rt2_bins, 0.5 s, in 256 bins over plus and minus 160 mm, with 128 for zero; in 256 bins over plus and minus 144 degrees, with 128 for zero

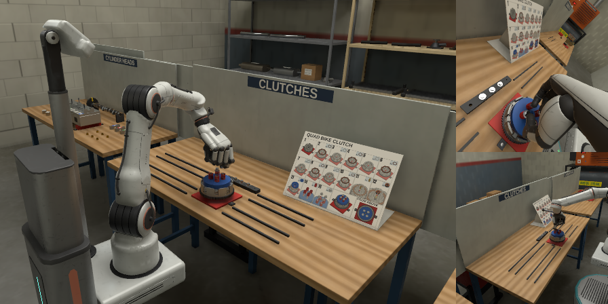R 540 157 134, -4 8 -100, 26 -96 -9, 7, tips 25 46 154, 25 88 156, 9 61 105, -14 57 93, -30 55 84. Base. Camera -380 -932 755, 62 69 -36, 75 -66 2

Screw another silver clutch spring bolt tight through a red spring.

0 149 119 146 124 127 164 241 128 128 128 128 128 128 128 128 128 128 128 128 128 128 128 128 128 128
